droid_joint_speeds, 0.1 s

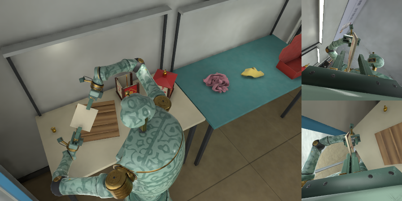R joints 106 43 -70 115 134 -88 -103, 411 -62 421, 17 58 -80, 48 -76 -44, 3. L joints 74 22 -111 76 -91 -114 -57, 436 17 315, -16 -57 80, -48 76 44, 40. Torso joints 388. Base. Camera -204 544 1445, 24 -60 -77, -91 -41 3

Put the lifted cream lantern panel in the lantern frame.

[0.00, 0.00, 0.00, 0.00, 0.00, 0.00, 0.00, 1.00, -0.01, 0.01, 0.00, 0.01, 0.00, 0.00, 0.00, 1.00, 0.000, 0.000, 0.000, 0.00]
